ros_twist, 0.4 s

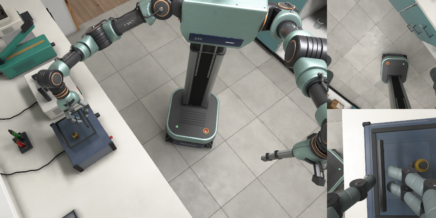R 515 -529 219, 21 31 -93, 71 -71 -7, 14, tips 0 -16 145, 12 15 147, -12 14 146. L 658 237 504, -1 0 -100, 0 -100 0, 126, tips 0 75 145, 12 -74 147, -12 -74 147. Camera 885 -102 1213, -42 -7 -90, -16 99 0

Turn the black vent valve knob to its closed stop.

right_twist: {linear: {x: 0.014, y: 0.007, z: 0.078}, angular: {x: 0.09, y: -0.13, z: -0.07}}
right_gripper: {position: 0.024}
right_thumb: {thumb_x: 0.000, thumb_y: -0.017, thumb_z: 0.000}
right_index: {index_x: 0.000, index_y: 0.014, index_z: 0.002}
right_middle: {middle_x: 0.000, middle_y: 0.010, middle_z: -0.003}
left_twist: {linear: {x: 0.000, y: -0.001, z: -0.001}, angular: {x: 0.00, y: 0.00, z: 0.00}}
left_gripper: {position: 0.126}
left_thumb: {thumb_x: 0.000, thumb_y: 0.000, thumb_z: 0.000}
left_index: {index_x: 0.000, index_y: 0.000, index_z: 0.000}
left_middle: {middle_x: 0.000, middle_y: 0.000, middle_z: 0.000}
